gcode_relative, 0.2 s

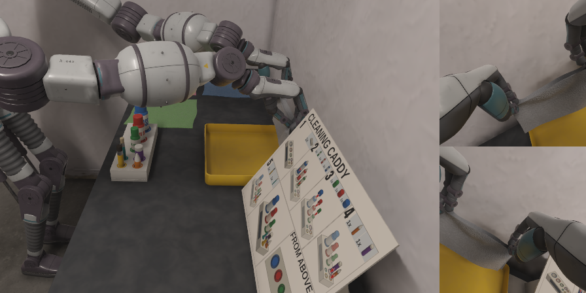R 968 -357 175, 39 0 -92, 92 -1 39, 0, tips 24 56 150, 31 74 154, 6 63 153. L 984 -150 178, 39 0 -92, -92 1 -39, 0, tips 22 -42 152, 30 -59 154, 7 -55 152. Base. Camera 716 -1167 611, 6 84 -54, 100 -4 6

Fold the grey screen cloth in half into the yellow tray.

T1 G91 G1 X7.7 Y-13.2 Z-3.0 A-0.1 B-0.9 C0.1 S0.0
T2 G91 G1 X7.7 Y-13.8 Z-2.8 A0.1 B-1.2 C-0.3 S0.0
